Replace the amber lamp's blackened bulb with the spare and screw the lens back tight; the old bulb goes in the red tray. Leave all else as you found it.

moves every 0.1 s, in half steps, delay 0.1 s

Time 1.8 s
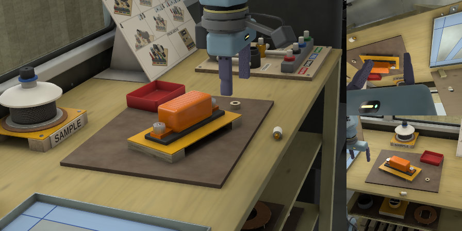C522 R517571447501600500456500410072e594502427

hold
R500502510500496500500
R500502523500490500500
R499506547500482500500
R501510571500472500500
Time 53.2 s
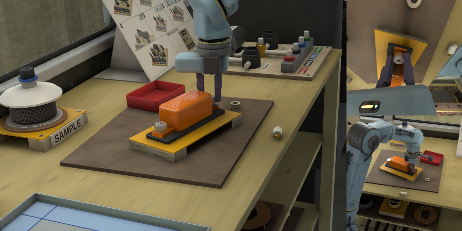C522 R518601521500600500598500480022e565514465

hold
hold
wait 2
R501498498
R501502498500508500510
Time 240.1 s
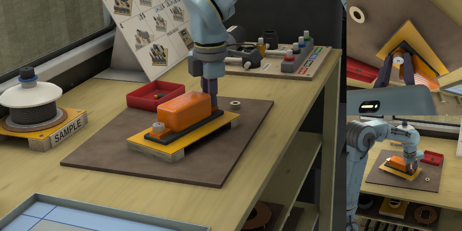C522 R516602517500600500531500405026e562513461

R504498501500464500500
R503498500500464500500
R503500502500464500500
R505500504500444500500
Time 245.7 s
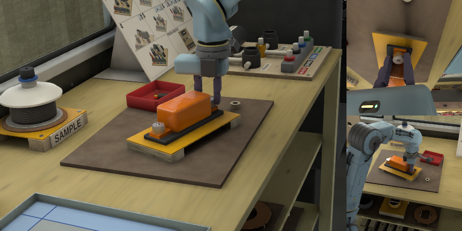C522 R517602519500600500595500469024e566514466

R496506492500602500500
R493506492500606500500
R496506495500580500495
R497506498500546500500
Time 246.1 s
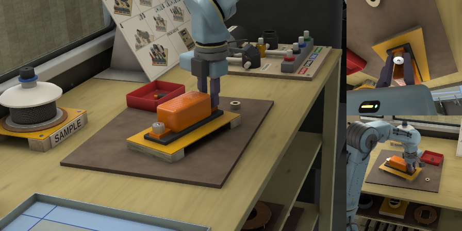C522 R516602518500600500557500418022e563513463

R498506499500526500500
R500506500500520500500
R500506500500518500500
R501506498500516500510
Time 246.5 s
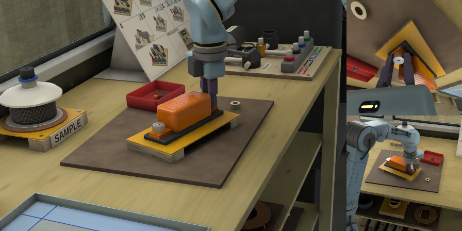C522 R515602517500600500534500406022e562513462

R503504500500482500504
R508500503500434500500
R509496504500404500500
R510498507500398500500
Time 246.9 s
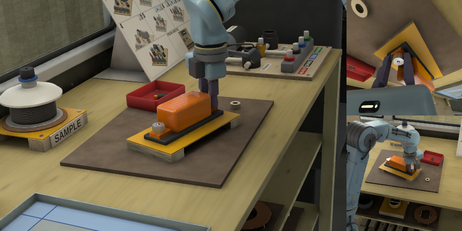C522 R516603517500600500549500413026e563513462

R506500509500402500500
R500500510500422500500
R496500505500458500492
R497502498500524500500
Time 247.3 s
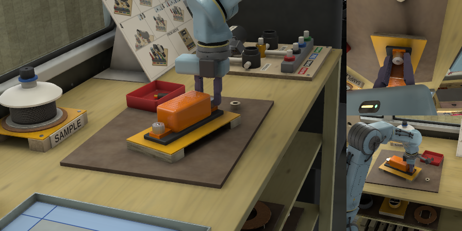C522 R517602519500600500594500465026e566514466

R498504493500580500500
R494504491500602500500
R493506492500606500500
R495504494500590500494
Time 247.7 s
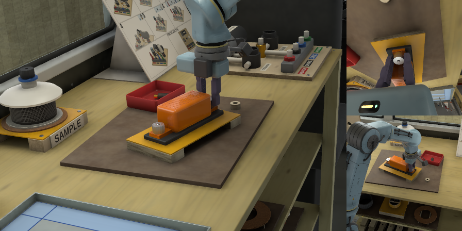C522 R516603518500600500571500430023e564513464

R495504496500568500510
R501504498500512500504
R507502500500444500500
R508498503500420500500
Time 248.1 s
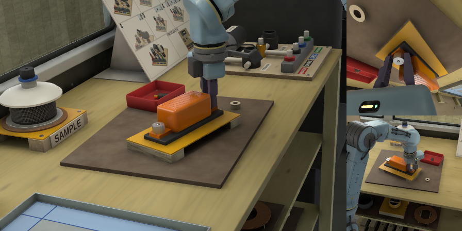C522 R516603517500600500535500406031e562514462

R505496504500442500500
R502498504500458500500e502500501
R502500504500464500500
R500500503500464500500
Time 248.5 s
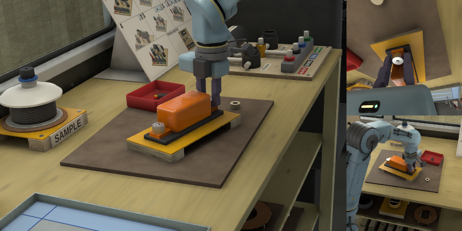C522 R517602518500600500573500432027e564513464

R502500504500466500500
R502500504500466500500
R501500506500460500500
R498500506500456500492
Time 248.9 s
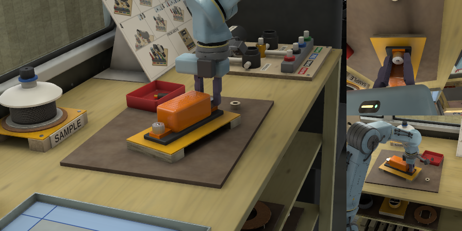C522 R517602519500600500589500454027e565514465

R497502500500496500500
R498504496500558500500
R496506492500594500500
R494506491500606500500
